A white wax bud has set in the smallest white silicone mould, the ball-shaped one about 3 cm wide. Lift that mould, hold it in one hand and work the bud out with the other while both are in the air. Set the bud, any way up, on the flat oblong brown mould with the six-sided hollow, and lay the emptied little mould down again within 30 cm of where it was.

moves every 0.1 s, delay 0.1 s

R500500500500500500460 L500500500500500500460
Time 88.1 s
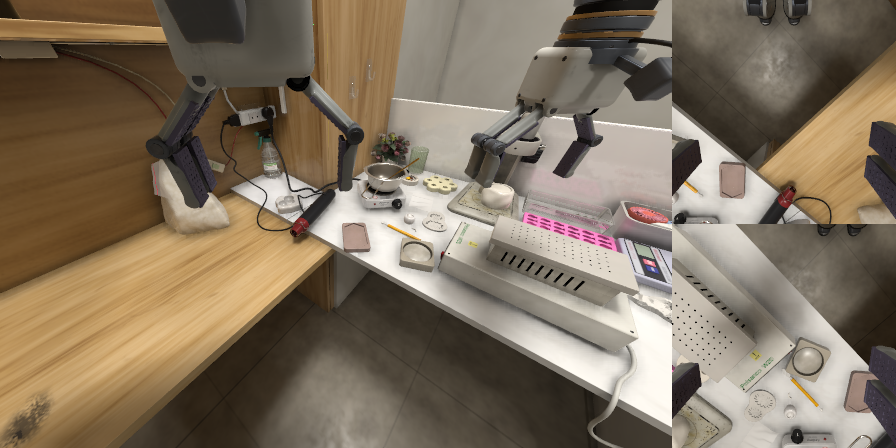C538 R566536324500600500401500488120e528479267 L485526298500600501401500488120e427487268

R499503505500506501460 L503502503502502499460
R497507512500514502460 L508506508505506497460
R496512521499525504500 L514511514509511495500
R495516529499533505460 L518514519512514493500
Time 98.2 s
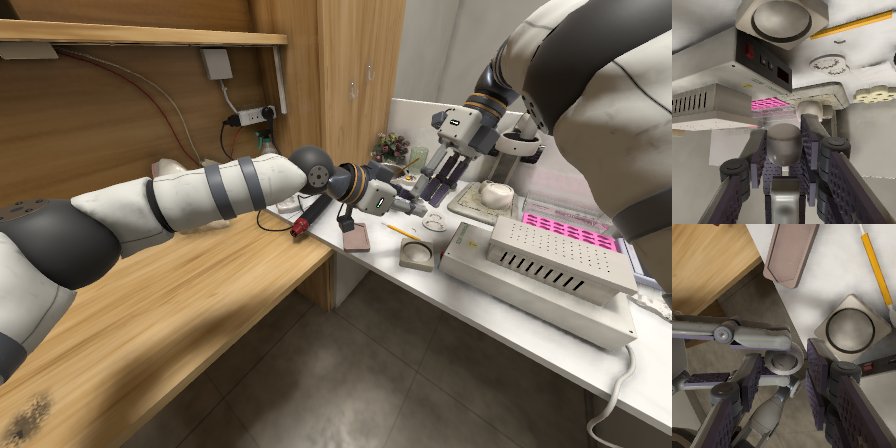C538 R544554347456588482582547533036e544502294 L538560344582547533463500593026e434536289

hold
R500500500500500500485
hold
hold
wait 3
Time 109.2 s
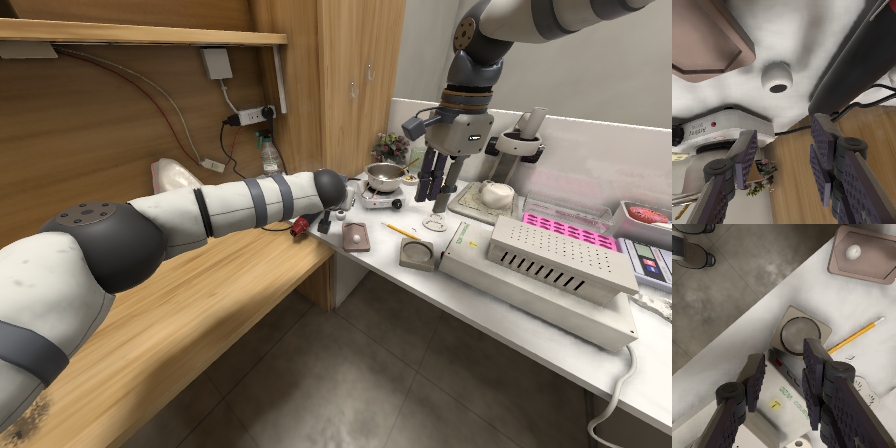C538 R545553339500600500479500598030e565480277 L502574378513557581405483527043e442534289

L498479493
L499491497
hold
hold
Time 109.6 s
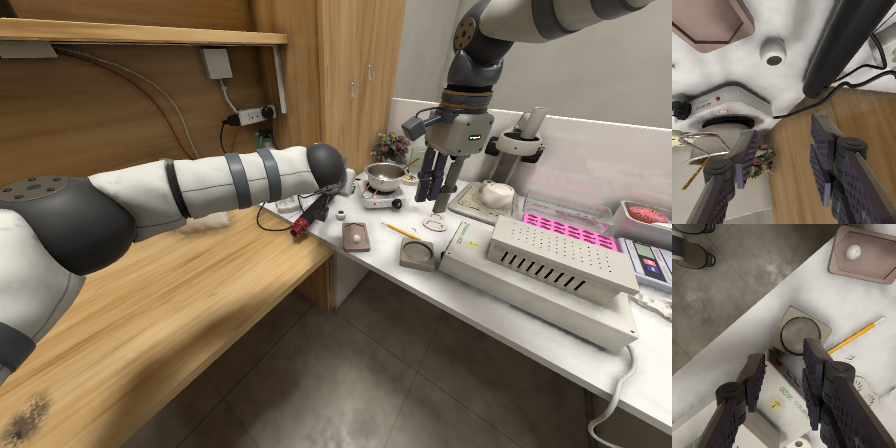C538 R545553339500600500479500598030e565480276 L502567376513557581405483527043e440531289

hold
hold
hold
hold
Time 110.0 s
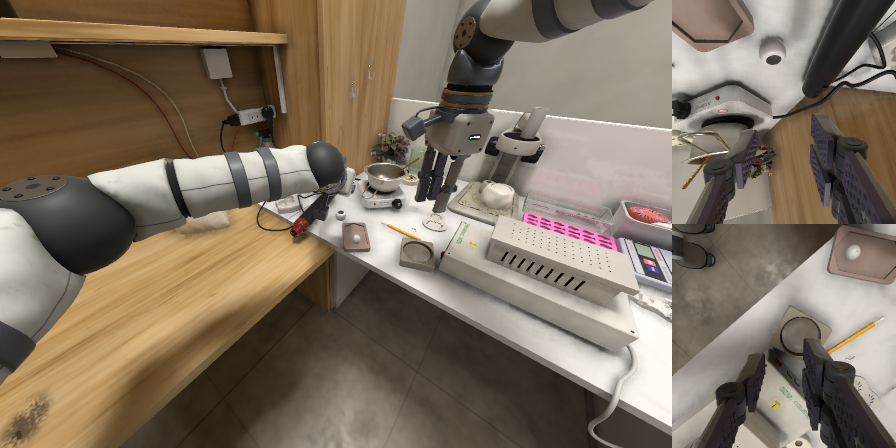C538 R545553339500600500479500598030e565480276 L502567376513557581405483527043e440531289

hold
hold
hold
hold
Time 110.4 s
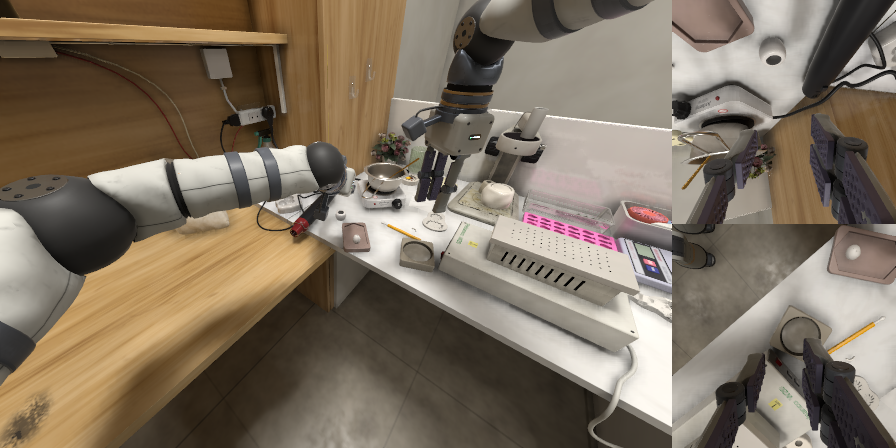C538 R545553339500600500479500598030e565480276 L502567376513557581405483527043e440531289

done
